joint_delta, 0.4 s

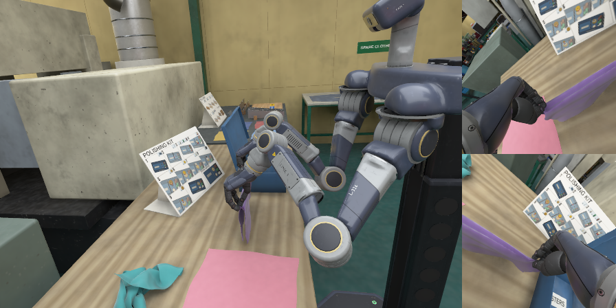R joints -48 37 43 109 -26 -96 -10, 500 -122 153, -1 0 -100, 100 0 -1, 0, tips 14 38 125, 22 51 126, 2 49 126, -13 47 122, -28 49 109. L joints 36 55 -71 109 29 -95 51, 498 120 152, -1 0 -100, -100 -1 1, 0, tips 15 -42 122, 22 -47 124, 3 -50 127, -12 -47 121, -28 -49 109. Torso joints 596. Base. Camera 363 849 603, 18 -92 -35, -98 -17 -8

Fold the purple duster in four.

R454458519576503456509500t507541477i496476488m504487493r500501500l500500500 L525471481576487450521500t506469483i497520489m503514492r500499500l500500500 B500500500
